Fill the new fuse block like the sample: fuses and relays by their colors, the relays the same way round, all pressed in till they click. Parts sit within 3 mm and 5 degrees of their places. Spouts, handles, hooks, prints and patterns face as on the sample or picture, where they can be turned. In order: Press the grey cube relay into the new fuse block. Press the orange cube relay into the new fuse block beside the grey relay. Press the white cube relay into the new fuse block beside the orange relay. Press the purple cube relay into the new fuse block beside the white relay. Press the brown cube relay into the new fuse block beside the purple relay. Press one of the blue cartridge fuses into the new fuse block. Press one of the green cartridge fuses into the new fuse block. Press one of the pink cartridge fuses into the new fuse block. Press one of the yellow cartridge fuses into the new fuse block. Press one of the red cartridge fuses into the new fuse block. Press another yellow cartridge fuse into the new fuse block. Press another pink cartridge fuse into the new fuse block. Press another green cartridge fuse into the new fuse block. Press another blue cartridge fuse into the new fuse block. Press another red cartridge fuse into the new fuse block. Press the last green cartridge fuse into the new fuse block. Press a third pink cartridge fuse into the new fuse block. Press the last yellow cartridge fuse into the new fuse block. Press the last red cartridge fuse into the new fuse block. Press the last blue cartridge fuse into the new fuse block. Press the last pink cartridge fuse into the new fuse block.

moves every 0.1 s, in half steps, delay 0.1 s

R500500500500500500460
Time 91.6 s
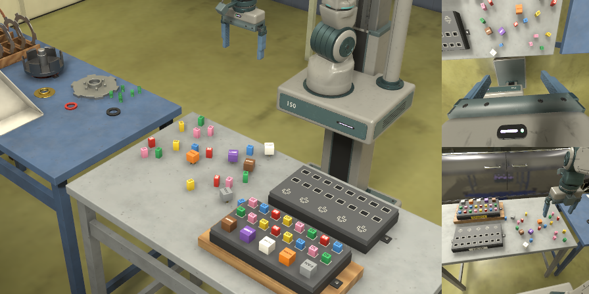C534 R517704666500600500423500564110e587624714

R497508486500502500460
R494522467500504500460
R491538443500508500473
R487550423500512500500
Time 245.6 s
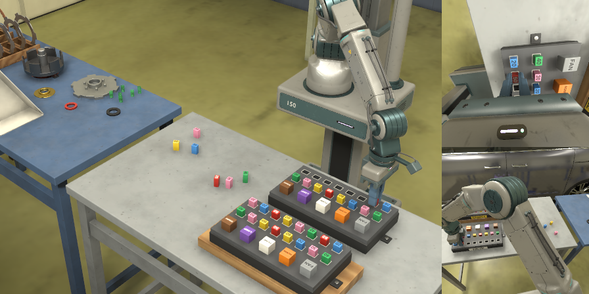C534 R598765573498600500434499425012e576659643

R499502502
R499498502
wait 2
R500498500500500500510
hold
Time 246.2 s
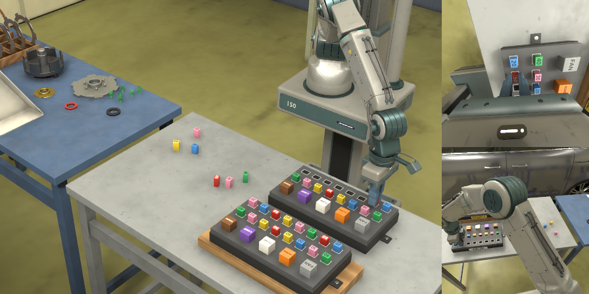C534 R598765573498600500434499425012e576658643

hold
hold
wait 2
R499484502
R495466504500502500500
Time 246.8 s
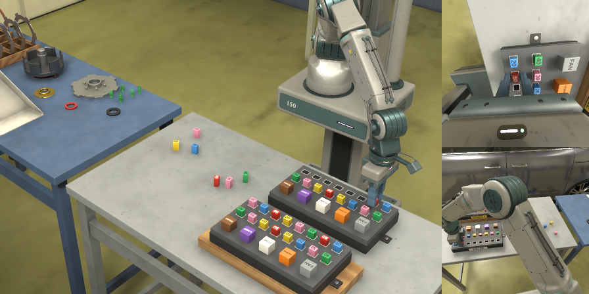C534 R598764573499600500434499425022e576658644

R471456514500510500500
R442460528500518500507
R414474540501526498500
R401488548501532498500
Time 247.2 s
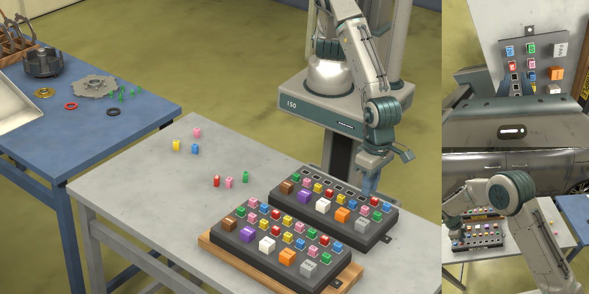C534 R589756577499600500427499432029e571651652

R396498549500536500500
R394500551500536500500
R396500552500538500500
R394500551500538500500
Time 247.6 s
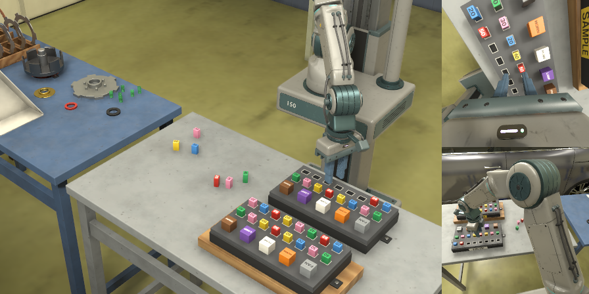C534 R567756588499600500412499453029e564645661

R397500551500538500500
R396500550501538498500
R396500550501538498500
R396500550500536500500
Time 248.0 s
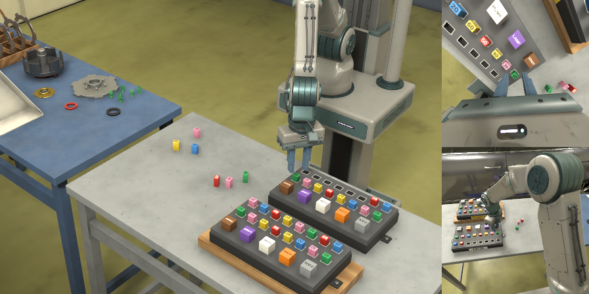C534 R545756599500600500402500480029e558643668

R397506551500536500500
R401516548500534500500
R417530540500528500500
R439540529500520500500
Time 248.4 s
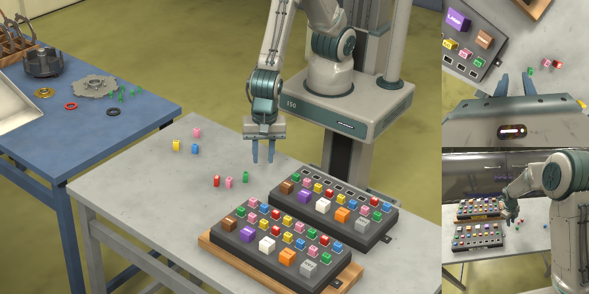C534 R522759610501600500400501508029e550644672

R467540516500512500500
R487534505
R497522501
R500512500
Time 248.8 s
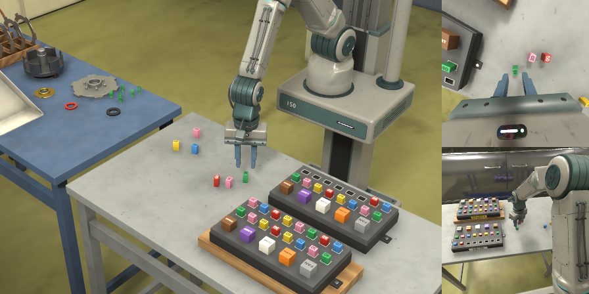C534 R517766612501600500401501513029e547647670

hold
hold
hold
R501516498
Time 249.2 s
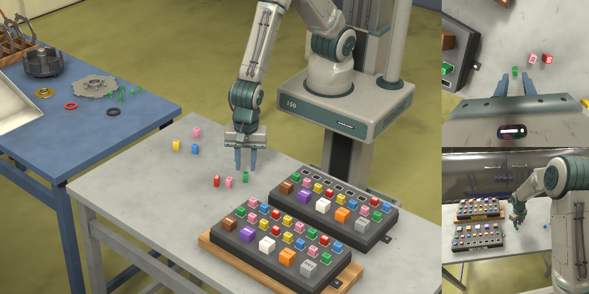C534 R517767612501600500401501513029e546648670

R503530499
R500534500
R500524500
R500512500
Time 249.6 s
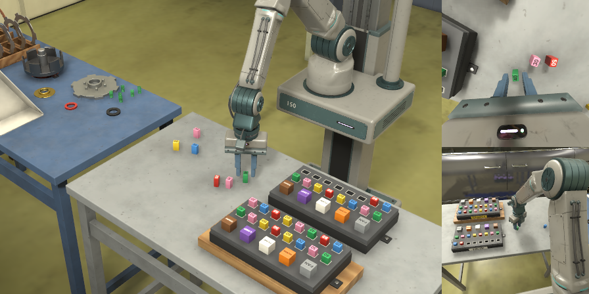C534 R517773612501600500401501513029e545650667

hold
hold
R499500502500500500471
hold
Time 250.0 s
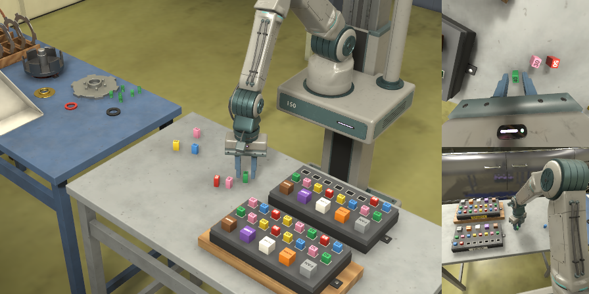C534 R517773612501600500401501513020e545651667

hold
hold
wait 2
R500484500
R504466498502504501500
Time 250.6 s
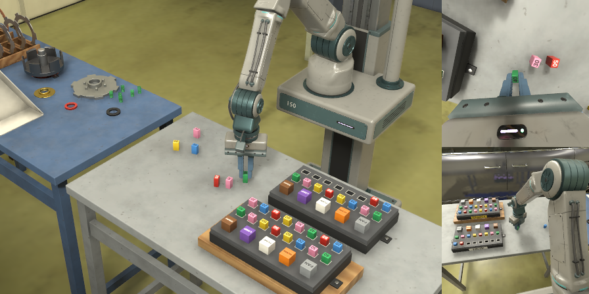C534 R517772612501600500401501513012e545650667

R521442490502526501500
R542428481500548500500
R569436470500564500500
R587454462500574500500
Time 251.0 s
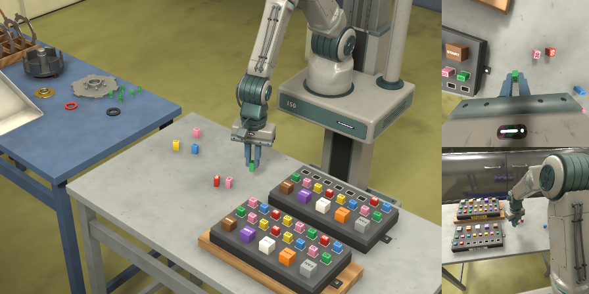C534 R526759609500600500409500542012e555643669

R593472457500578500500
R592484459500578500500
R590492460501578498500
R590494460501578498500
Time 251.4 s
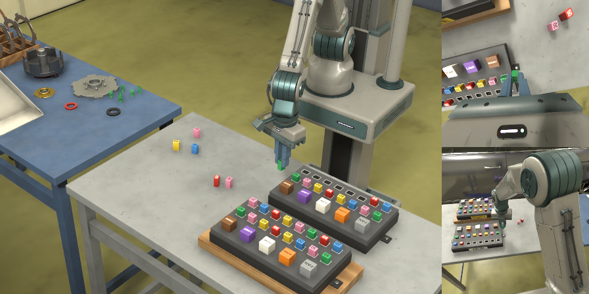C534 R548755598500600500453500588012e569641664

R590496460500578500500
R590498460498578499500
R590498460498578499500
R590496460500578500500e552510477
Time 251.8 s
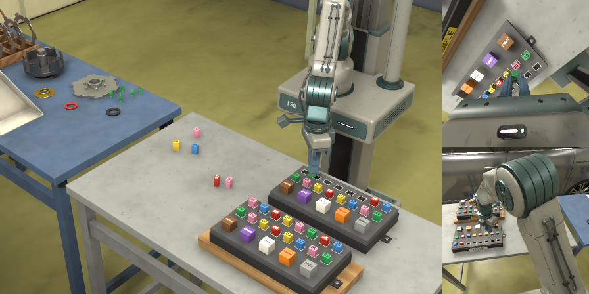C534 R565754591500600500502500600012e582642660

R596496456500578500500
R597500455500576500500
R590508460501566498500
R573518468498554499500
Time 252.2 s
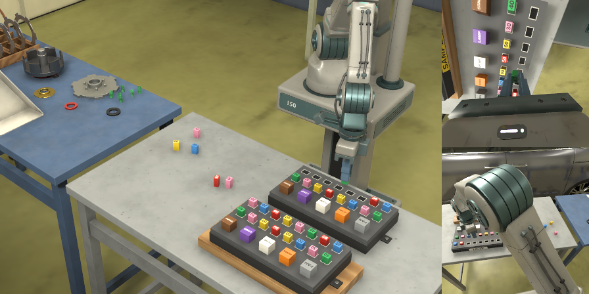C534 R585754582500600500553500585012e594646654

R545528480498534499500
R520532492500516500500
R505522496500506500500
R501510498
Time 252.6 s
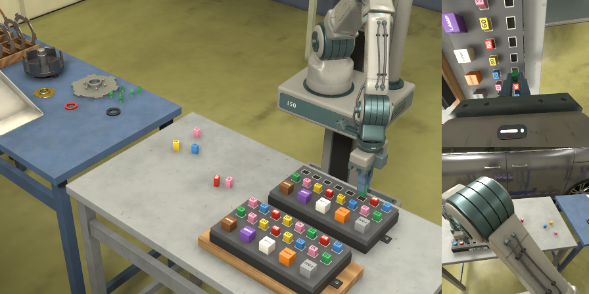C534 R591760579500600500566500575012e599650650

hold
R499502502
hold
hold
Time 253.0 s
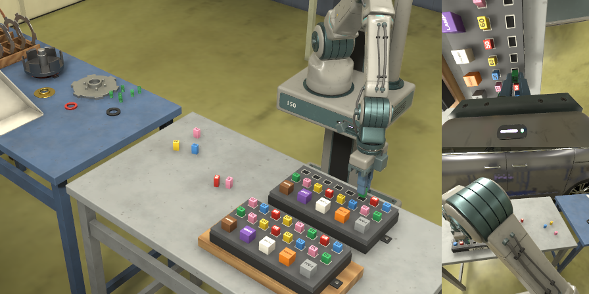C534 R591760579500600500566500575012e599650650

R500504500
R498512499
R497516501
R499518502
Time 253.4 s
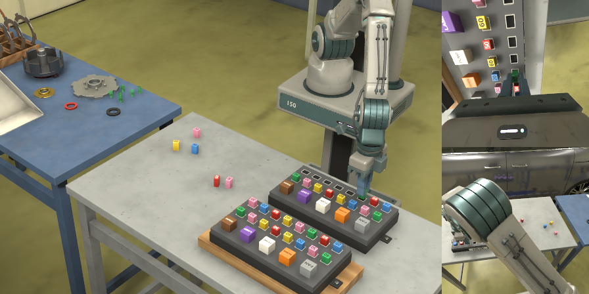C534 R591762579500600500566500575012e599651649

R502524501
R499532502
R499534502502500501500
R499536502
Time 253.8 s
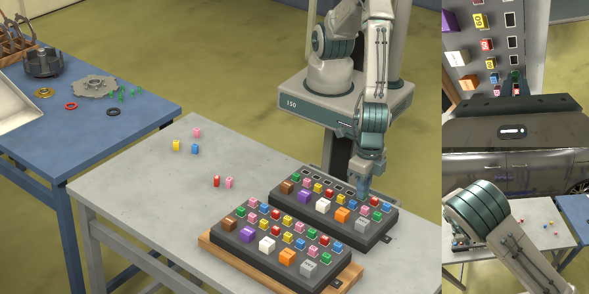C534 R591765579500600499566501575012e599652648

hold
hold
R499518502
R499510502
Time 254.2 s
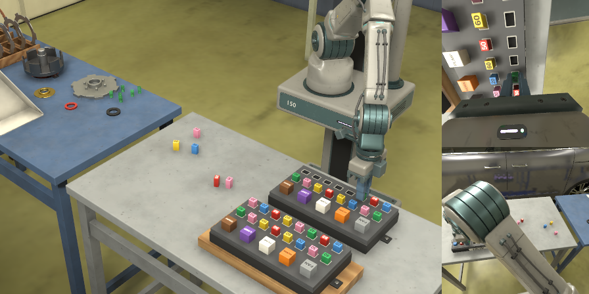C534 R591765579500600499566501575012e599652648

R499504502
R499498502
hold
hold
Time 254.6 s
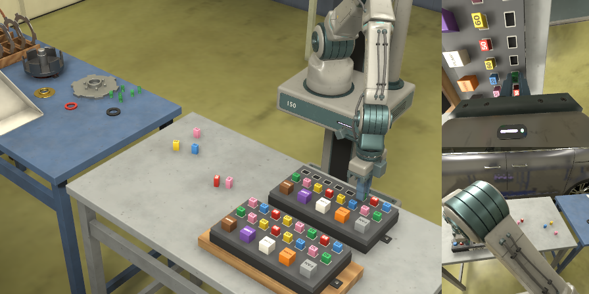C534 R591765579500600500566501575012e599652648

R499498502500500500510
hold
hold
hold
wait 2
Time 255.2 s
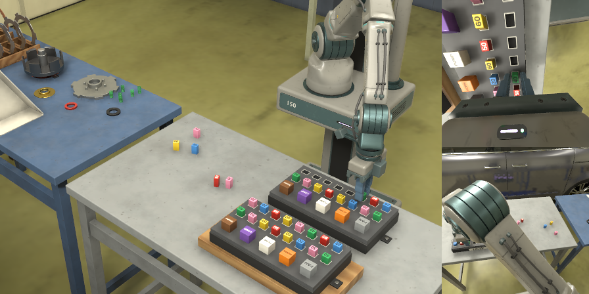C534 R591765579500600500566501575022e599652648

R500482500
R495464504
R471456524
R444460546500500500507
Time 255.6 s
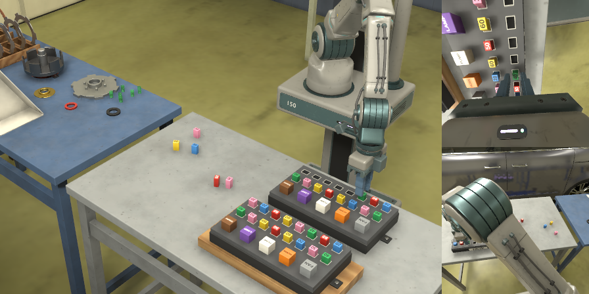C534 R589759581499600500566501575022e598648652

R419474565
R406492576
R403504581
R403504581
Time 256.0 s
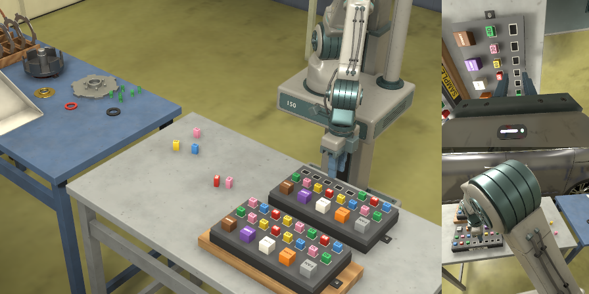C534 R570756596500600499566501575029e589641661

R403502581
R401504580
R401504580
R404504580
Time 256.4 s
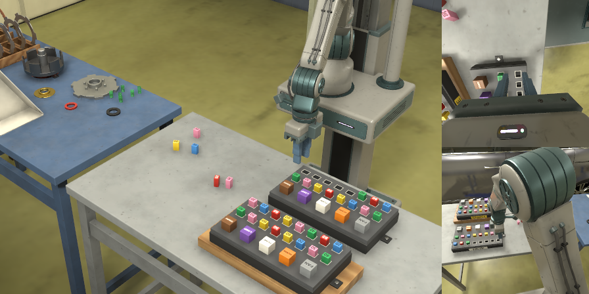C534 R547757616500600499566501575029e580636669

R404502580
R401502580502498501500
R401502580
R403504581
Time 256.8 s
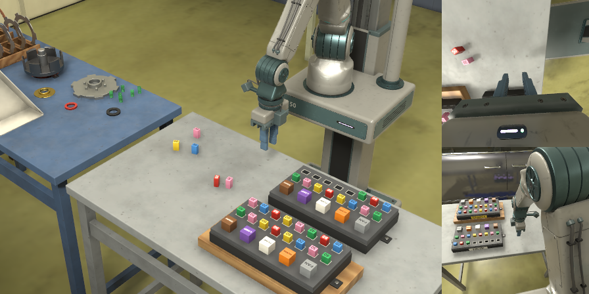C534 R526758633500600500566500576029e571635675

R404504580
R402504578
R401504580
R401504580
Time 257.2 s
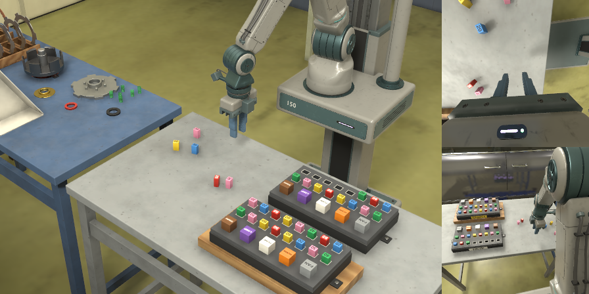C534 R508758648500600500565500576029e560636679

R401504580500500500500
R405506578
R417514567
R437522553
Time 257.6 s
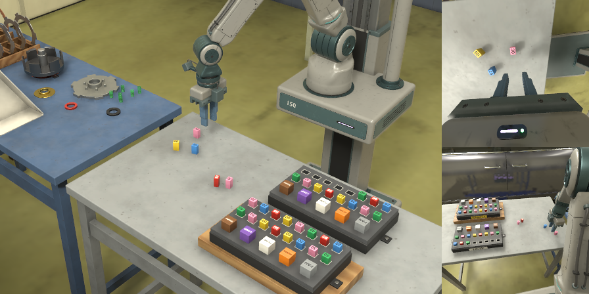C534 R488760664500600500565500576029e548640682

R461530532
R483532515
R495522504
R500512500
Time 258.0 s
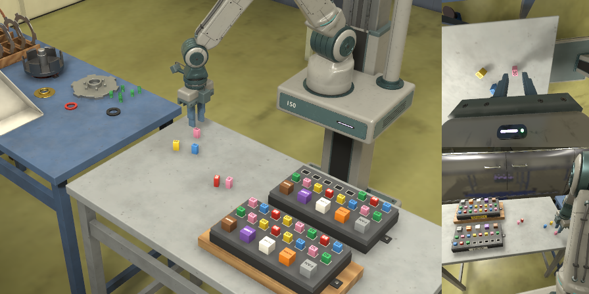C534 R483766669500600500565500576029e542643682

hold
hold
hold
hold
R499516497500498500500
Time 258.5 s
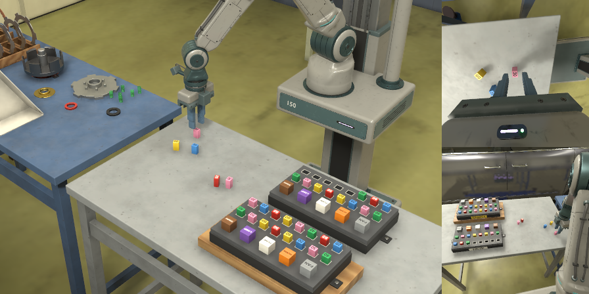C534 R483766669500600500565500576029e542644682

R499530497
R499532497500498500500
R500522500
R502512501
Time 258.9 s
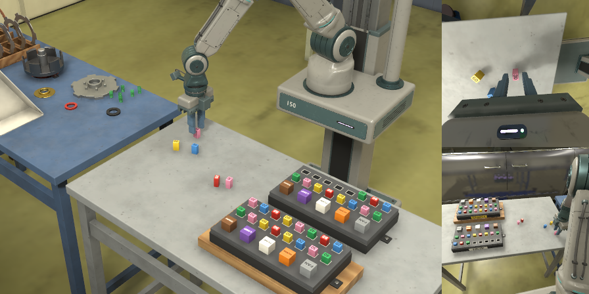C534 R483772668500600500564500577029e539646680

hold
R500500500
R500500500500500500471
hold
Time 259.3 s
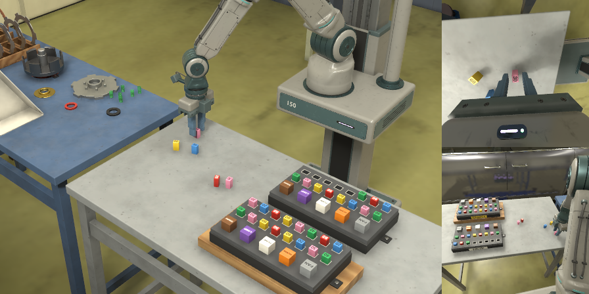C534 R483773668500600500564500577029e538647680

hold
hold
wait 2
R500484500
R504468498500496500500
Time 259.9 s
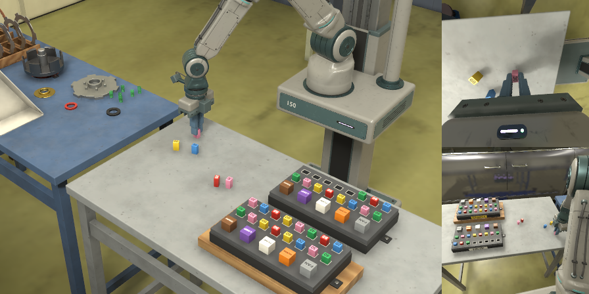C534 R483772668500600500564500577012e539646681

R524454480500478500500
R550452459500458500500
R575466440500440500500
R588480429500432500500
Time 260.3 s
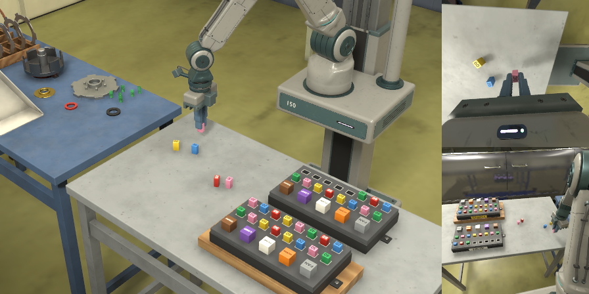C534 R492763661500600500541500591012e548640683

R587490426500428500500
R586490428500426500500
R585492432500426500500
R581492435500426500500
